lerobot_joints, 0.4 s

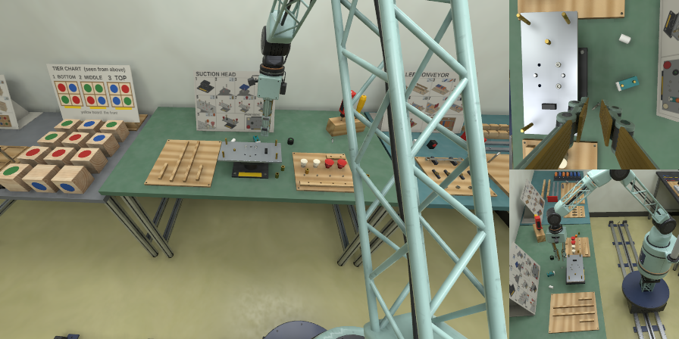R joints -13 40 90 5 53 107, 831 204 130, -7 6 -100, 99 -13 -7, 24. Torso joints 52. Camera 60 214 674, 69 3 -72, 5 -100 0
{"j1.pos": -12.7, "j2.pos": 40.5, "j3.pos": 89.7, "j4.pos": 5.0, "j5.pos": 53.0, "j6.pos": 107.1, "grip.pos": 14, "t1.pos": 52.0}

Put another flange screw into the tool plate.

{"j1.pos": -13.3, "j2.pos": 40.9, "j3.pos": 89.8, "j4.pos": 0.6, "j5.pos": 51.2, "j6.pos": 141.4, "grip.pos": 14, "t1.pos": 52.0}
